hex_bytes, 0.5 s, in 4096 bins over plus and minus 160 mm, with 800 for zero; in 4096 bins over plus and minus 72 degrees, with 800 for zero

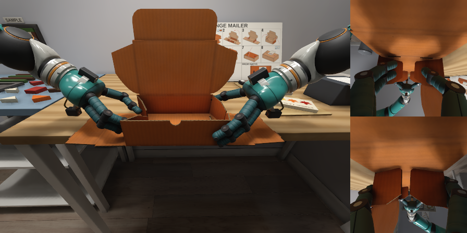R 96 166 265, -79 61 6, -3 6 -100, 126, tips 0 -77 144, 12 73 147, -12 74 145. L -105 164 262, 79 61 -2, 2 0 100, 49, tips 0 35 146, 12 -31 147, -12 -33 147. Base. Head 0 32. Camera 999, 0 53 85, 100 0 0

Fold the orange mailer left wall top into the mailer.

8008008008008008001088007F38008008008008008008009707405477CA8197D85758008F08038006E4801800710801800800800800800
